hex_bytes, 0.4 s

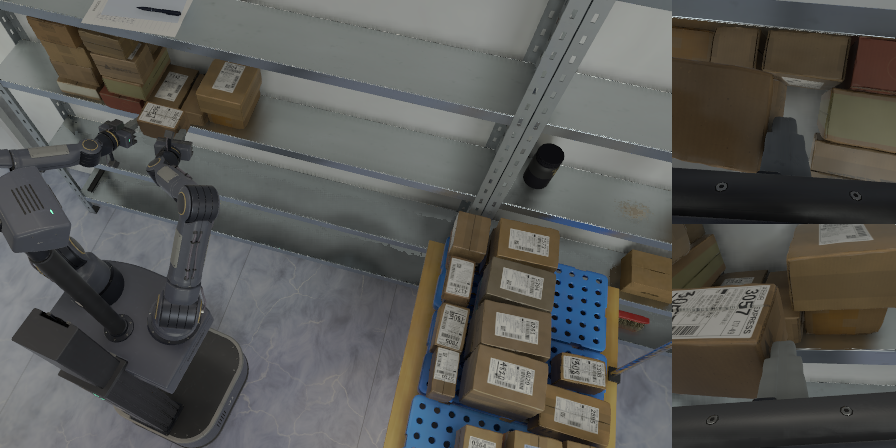R -479 1426 1130, 8 34 94, 99 6 -11, 0. L -635 1425 1177, 42 33 84, -90 7 42, 0. Base. Camera 2583, 2 87 49, 100 -2 0

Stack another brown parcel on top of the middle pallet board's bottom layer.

8007FB801800800800FF38018057FF800800800FEF79B76B800
